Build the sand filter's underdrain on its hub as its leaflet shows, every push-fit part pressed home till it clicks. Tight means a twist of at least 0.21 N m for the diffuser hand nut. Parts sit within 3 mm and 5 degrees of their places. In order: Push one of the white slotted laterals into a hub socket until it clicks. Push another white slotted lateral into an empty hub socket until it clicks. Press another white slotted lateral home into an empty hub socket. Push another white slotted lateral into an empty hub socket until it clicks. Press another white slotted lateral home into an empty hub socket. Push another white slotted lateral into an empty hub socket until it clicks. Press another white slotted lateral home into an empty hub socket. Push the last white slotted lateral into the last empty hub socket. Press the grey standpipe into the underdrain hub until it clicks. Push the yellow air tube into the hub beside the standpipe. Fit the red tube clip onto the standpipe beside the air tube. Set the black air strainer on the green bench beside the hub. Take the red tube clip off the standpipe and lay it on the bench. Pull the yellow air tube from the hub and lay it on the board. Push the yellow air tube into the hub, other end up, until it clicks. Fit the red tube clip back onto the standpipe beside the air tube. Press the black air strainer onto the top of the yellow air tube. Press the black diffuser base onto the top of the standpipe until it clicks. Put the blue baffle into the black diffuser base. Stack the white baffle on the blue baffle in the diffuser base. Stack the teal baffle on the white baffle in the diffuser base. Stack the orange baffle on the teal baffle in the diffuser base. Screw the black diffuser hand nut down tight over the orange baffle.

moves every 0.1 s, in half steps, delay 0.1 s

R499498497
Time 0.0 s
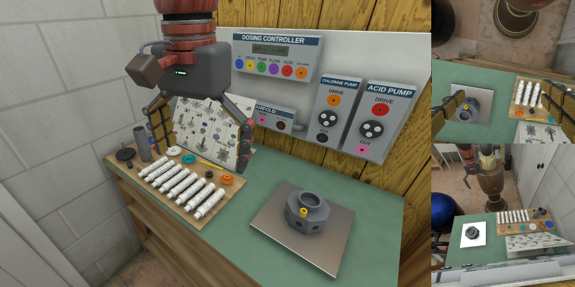C534 R492550323499600499411500546132e424430261

B502501500
B509502500
B518504500
R500498504 B527506500
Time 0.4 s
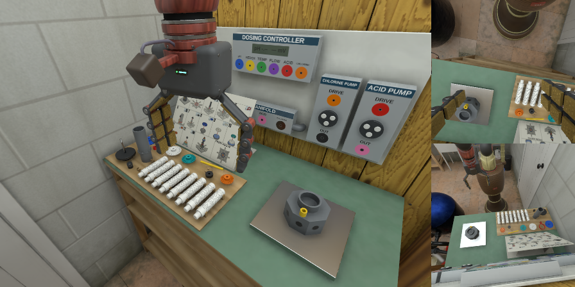C534 R493550325499600500411499546132e426430265

B533508500
B538508500
B540509500
B539509500
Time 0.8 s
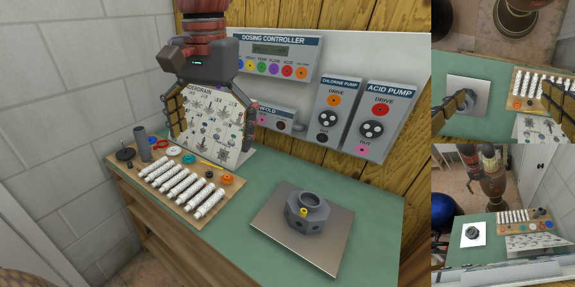C534 R497551341499600499411499546132e429430279

B536508500
B531507500
B524505500
B515504500
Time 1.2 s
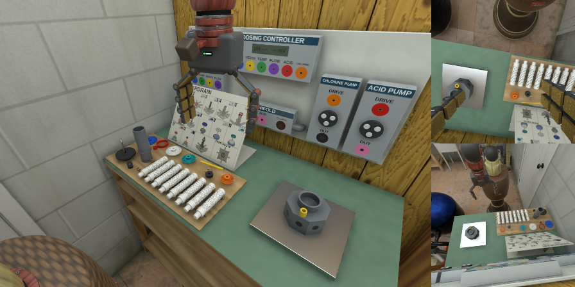C534 R500550353499600499411500546132e432430291

hold
hold
hold
hold
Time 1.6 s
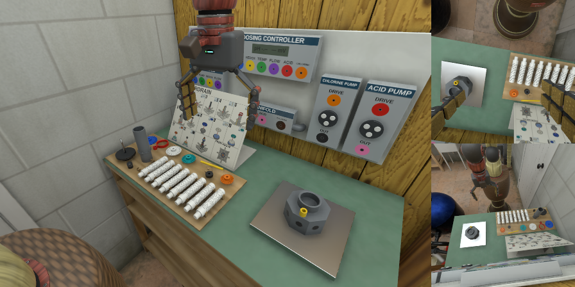C534 R500550354499600499411500546132e432430292

hold
hold
hold
hold
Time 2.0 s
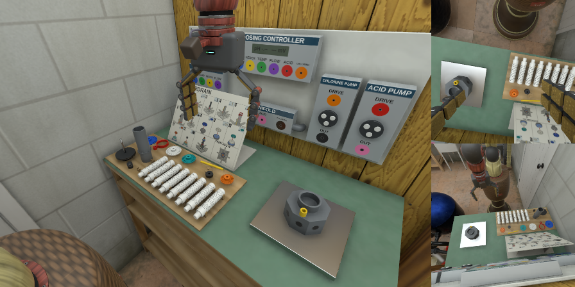C534 R500551355499600499411499546132e433430293

R496514500500502500460
R491536505500504500460
R488568510500506500460
R484588514501508498500
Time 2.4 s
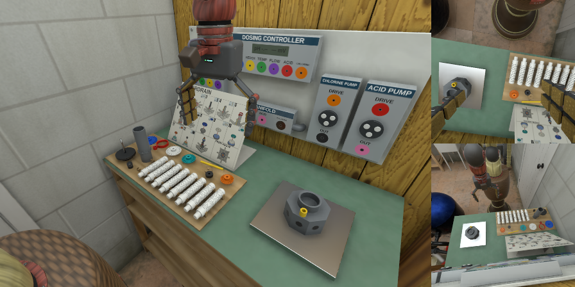C534 R499557356499600499412500548132e435432296

R480608514503510499500
R479616516503510499460
R479620516503512499460
R478620518503512499460
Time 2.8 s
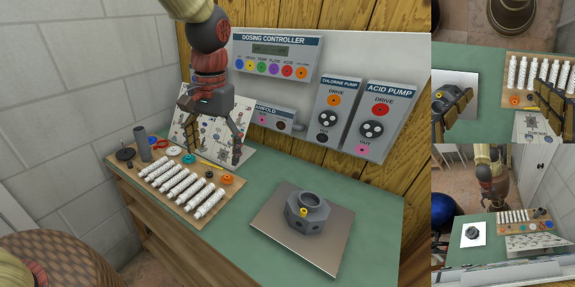C534 R495581359499600499416500554102e443438306

R478620518503512499460
R478618518503510499460
R479612516501510498460
R482598514501510498460
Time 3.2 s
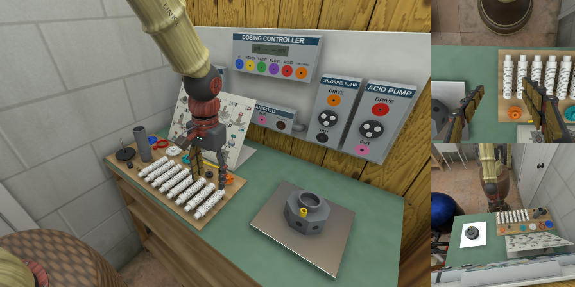C534 R491605363500600499421500561065e452449319

R486574511503508499467
R490548506
R493522501
R496506498
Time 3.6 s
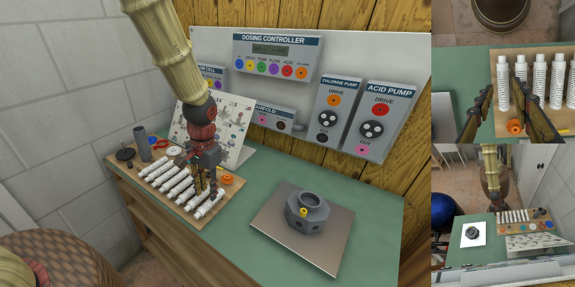C534 R489617365500600500423500564032e456456325

hold
hold
hold
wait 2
R499494497
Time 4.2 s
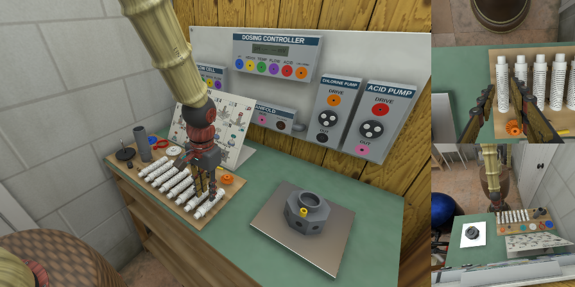C534 R489617365500600500423500564032e456456326

hold
hold
hold
hold
R502522501
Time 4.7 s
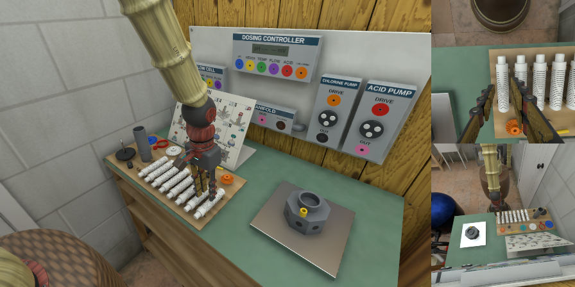C534 R489616365500600500423500564032e456456325

R504546502500502500500
R503556499
R502542501
R499530497501500498500
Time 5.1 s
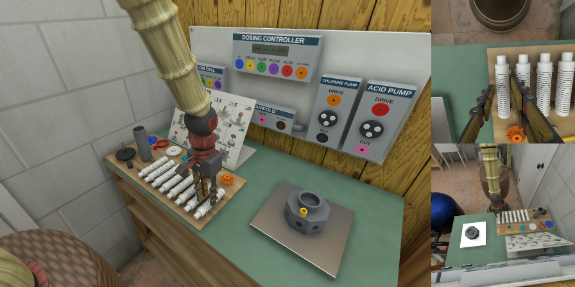C534 R490625365500600500423500564032e460462330

R497520496
R499508497
hold
hold
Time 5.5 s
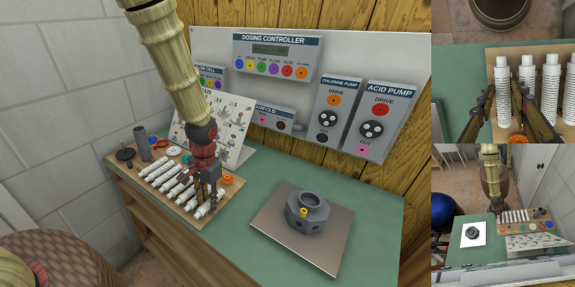C534 R489629365500600500423500564032e461464332

hold
R498498499500500500487
hold
hold
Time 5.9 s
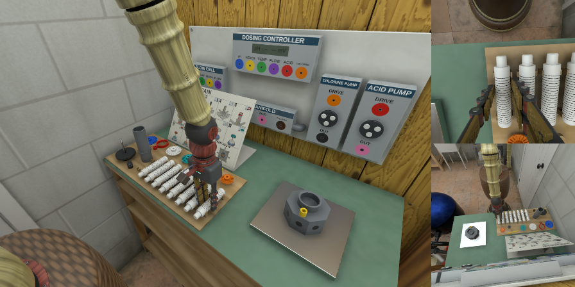C534 R489629365500600500423500564032e461464332

hold
hold
hold
hold
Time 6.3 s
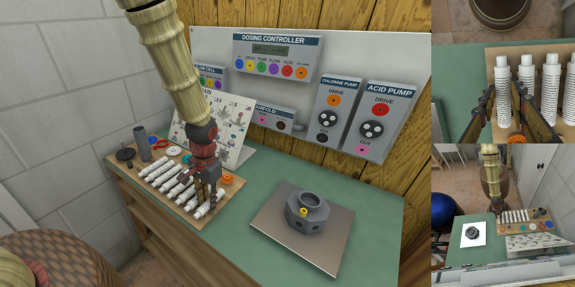C534 R489629365500600500423500564027e461464332

R499496497500500500491
R499488497
R499470497
R513450497500502500500
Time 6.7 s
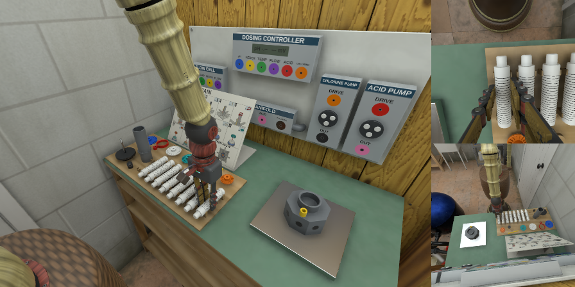C534 R489627365500600500423500564026e460463331

R536434495500506500500
R567428491500512500500
R595432489500518500500
R611440488500520500500
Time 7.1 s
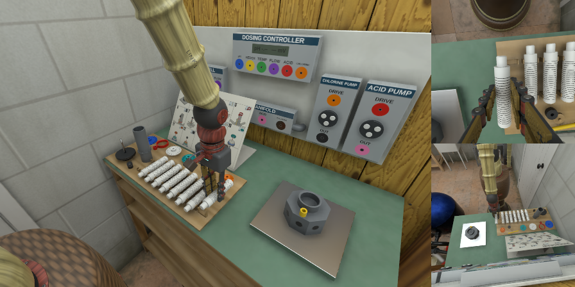C534 R501614364500600500428500570026e461456323

R618448487500522500500
R621452486498520499500
R619454485498520499500
R619454485499520497500
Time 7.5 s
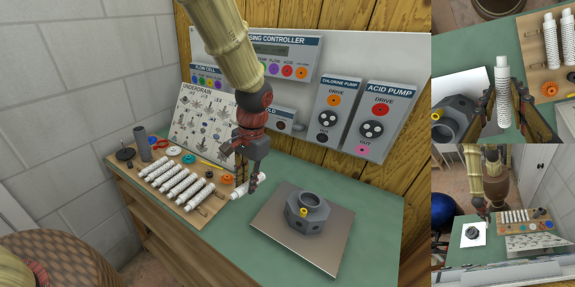C534 R526605362499600500439500579026e470457319

R619454485501522498500
R619456485501522498500
R618456487499520497500
R618456487499520497500
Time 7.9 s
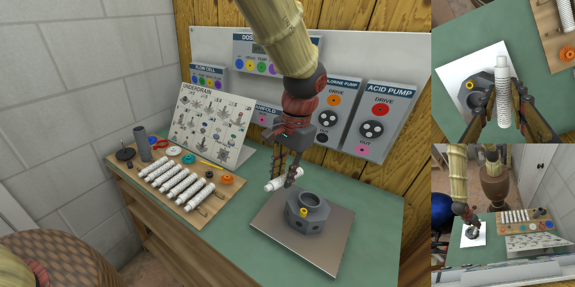C534 R550596359499600500452499587026e480461316

R618456487499520497500
R620462488501520498500
R621470486501520498500
R619494485501520498500
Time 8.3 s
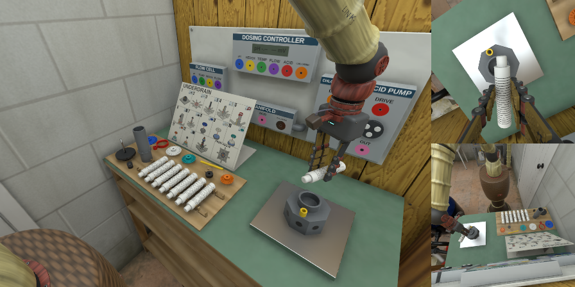C534 R575589357499600500464500593026e492471315

R612524486499520497500
R591562487499522497500
R562594493500522496500
R531610495502520496500
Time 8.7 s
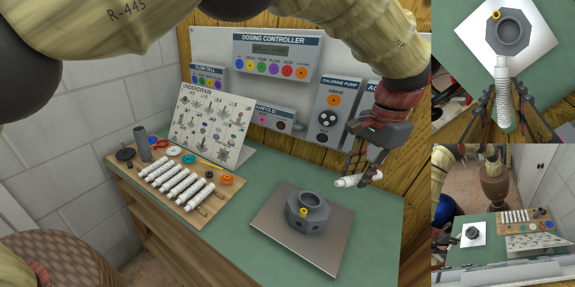C534 R595600355499600499479500598026e506490316

R508610497502516496500
R496590498502514496500
R491566500501510498500
R493536501501506498500
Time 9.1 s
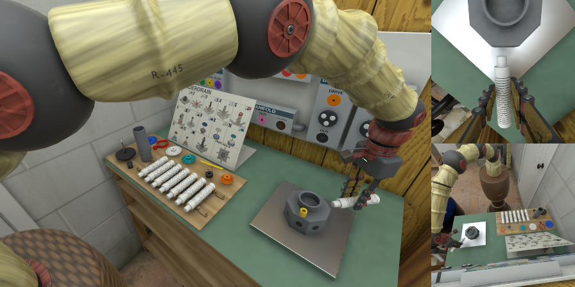C534 R596620354500600500489500599026e510501317

R494514499
hold
hold
R496496500
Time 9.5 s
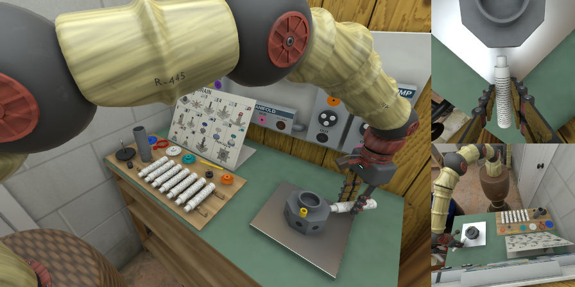C534 R596622354500600500490500599026e510502317

hold
hold
R496496500
R494494499
hold
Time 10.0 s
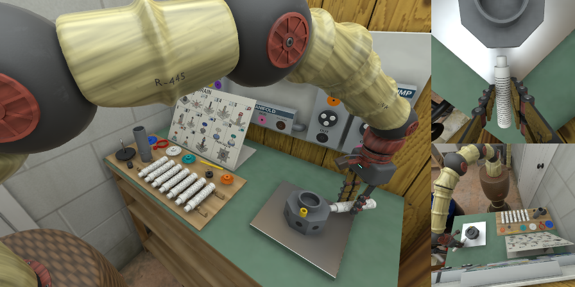C534 R596622355500600500490500599026e510502317

hold
hold
hold
R488500501500502500500
R479502503
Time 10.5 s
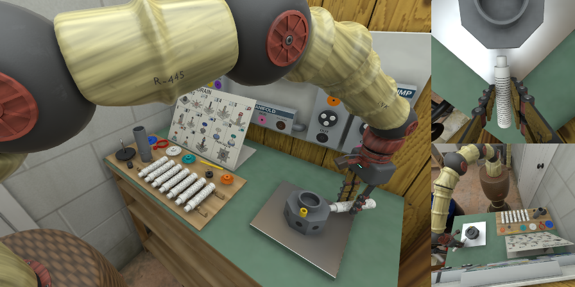C534 R595622355500600500490500600026e510502317

R477502502499502497500
R485496499
R484496497500500500500
R484496497
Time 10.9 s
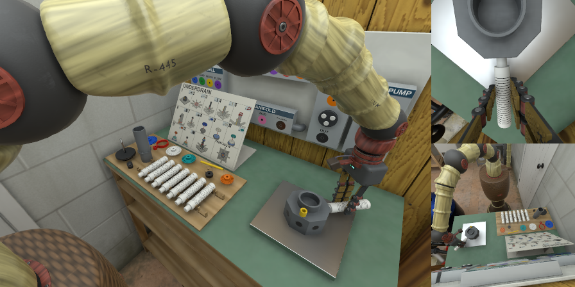C534 R592623355502600500491500600026e508499318

hold
R489494499
R492494498499500502500
hold
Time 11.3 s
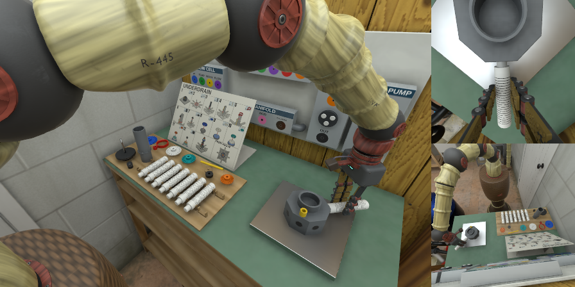C534 R591623355501600500491500600026e507498318

hold
R486496497
R477496497501500503500
R472496497500500504500
R472496497499500506500
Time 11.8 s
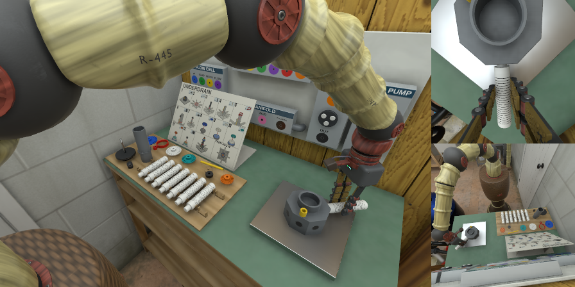C534 R589623355501600500491500600026e506496317

R468496497497500510500
R466496497499500511500
R470494497
hold
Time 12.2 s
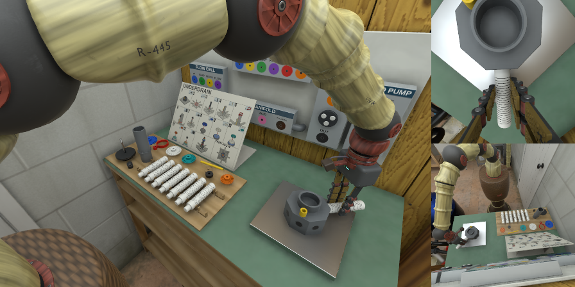C534 R588623355500600500491500600026e506495317

R481494497500500504500
R492494498500500500500
R496494498
R500494500500500500500
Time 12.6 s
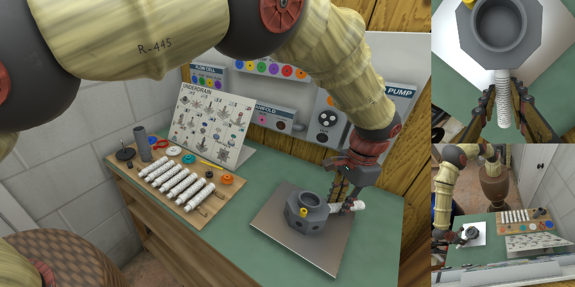C534 R588623355501600500491500600026e506495317

hold
R497496501500502500500
hold
hold
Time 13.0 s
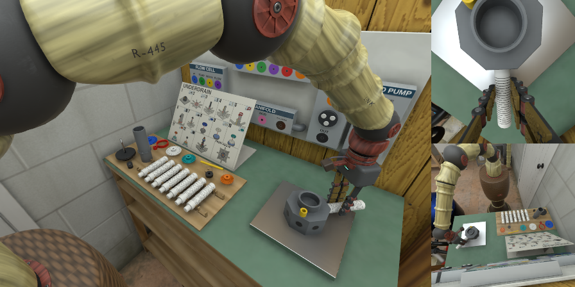C534 R588623354501600500491500600026e506496318

R498496499500500500510
R498496499500500500505
hold
hold
hold
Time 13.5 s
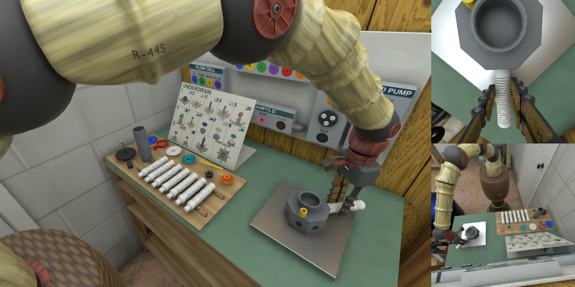C534 R588623355501600500491500600033e506496318

R498496499
R498492499
R498480499
R496462500
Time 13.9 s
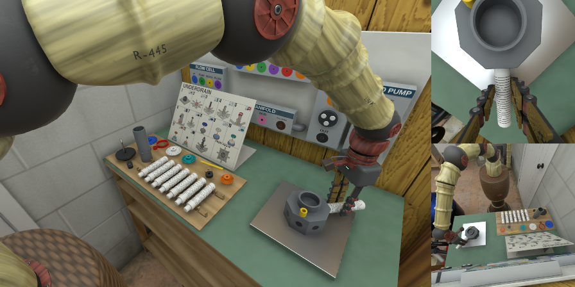C534 R589622355501600500491500600031e506496318

R488432501500494500500
R477406502500488500500
R450396507500482500500
R419404511500478500500
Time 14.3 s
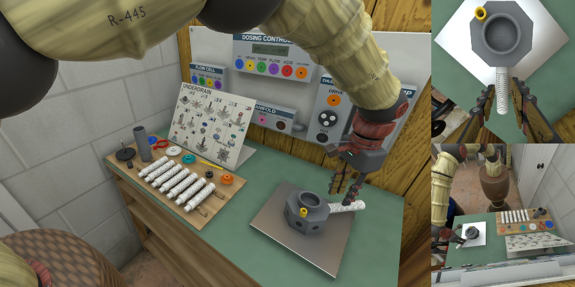C534 R584606355502600500484500599031e500483316

R386436518499474502500
R371468521499474502500
R363502524499474502500
R366516523499474502500
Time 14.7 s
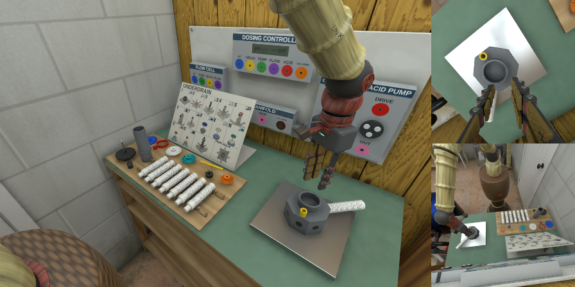C534 R560598359502600501467500594031e485466316

R364526522498474504500
R365528520499474502500
R365528520501474503500
R365528520501474503500
